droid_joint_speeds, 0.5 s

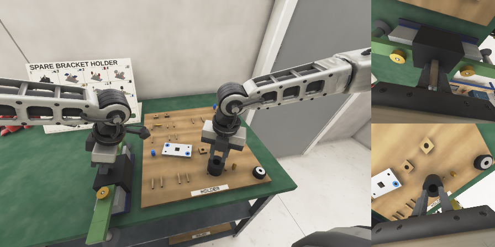R joints 112 57 -123 127 -89 72 104, 346 -221 886, 0 0 -100, -62 -78 0, 26. L joints 106 15 -116 100 -85 88 -19, 419 108 899, 6 39 -92, -99 15 0, 16. Torso joints 376. Base. Head -20 40. Camera 120 -29 1258, 72 -26 -65, -34 -94 0

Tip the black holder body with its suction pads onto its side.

[0.00, 0.01, 0.00, 0.00, 0.00, 0.00, -0.01, 0.77, -0.04, -0.24, -0.05, -0.14, 0.00, 0.14, 0.08, 1.00, 0.000, 0.000, 0.000, 0.000, 0.00, 0.00]
